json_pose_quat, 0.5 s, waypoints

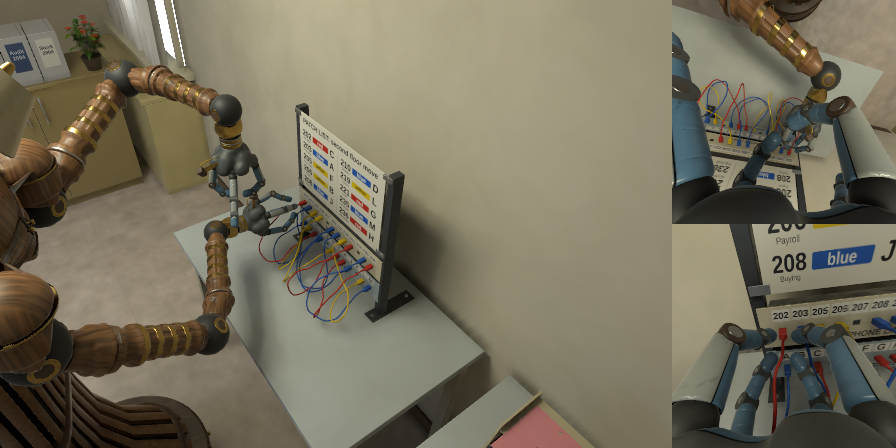R 790 338 988, 99 15 -5, 5 -63 -78, 36, tips 0 -28 179, 28 0 179, 0 27 179, -27 0 179. L 589 203 1197, 0 0 -100, -94 34 0, 20, tips 0 20 163, 146 0 158, -1 -20 162, -145 0 158. Base. Camera 374 -920 2049, 33 68 -65, 91 -42 2
{"right": {"position": [0.790, 0.338, 0.988], "rotation": [0.343, -0.676, 0.262, -0.598], "gripper": 0.036, "thumb": [0.000, -0.028, 0.179], "index": [0.028, 0.000, 0.179], "middle": [0.000, 0.027, 0.179], "ring": [-0.027, 0.000, 0.179]}, "left": {"position": [0.589, 0.203, 1.197], "rotation": [0.001, -0.573, 0.819, 0.000], "gripper": 0.020, "thumb": [0.000, 0.020, 0.163], "index": [0.146, 0.000, 0.158], "middle": [-0.001, -0.020, 0.162], "ring": [-0.145, 0.000, 0.158]}, "base": [0.000, 0.000, 0.000]}

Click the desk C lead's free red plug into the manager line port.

{"right": {"position": [0.708, 0.323, 1.052], "rotation": [0.342, -0.673, 0.264, -0.601], "gripper": 0.037, "index": [0.029, 0.000, 0.179], "middle": [0.000, 0.028, 0.179], "ring": [-0.028, 0.000, 0.179]}, "left": {"middle": [-0.001, -0.020, 0.163]}}
